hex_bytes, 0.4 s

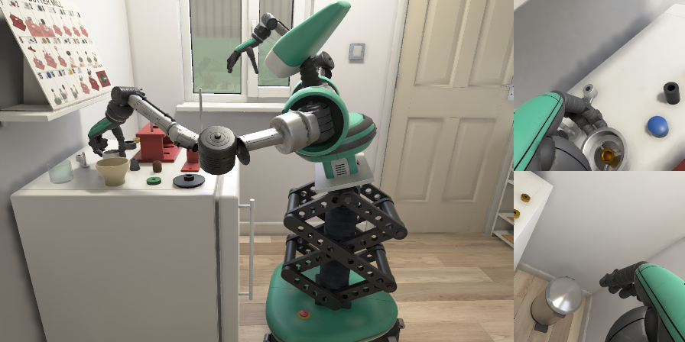R -57 105 1517, 0 100 0, -99 0 16, 96, tips 15 -12 123, 21 106 124, 4 106 125, -13 107 122, -28 104 102. L -456 329 1041, 3 99 17, 98 0 -20, 52, tips 15 -12 124, 24 -79 125, 6 -79 125, -10 -40 65, -21 -39 59. Base. Camera 1219, 1 35 94, 100 -2 0

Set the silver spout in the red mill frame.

8008008008008008000008008008008008008008008008008008008008008008007FB8896D58008008009EA80D7EA7FF8098287F77FF8287FA8018017E27FA7FF7EB800800800
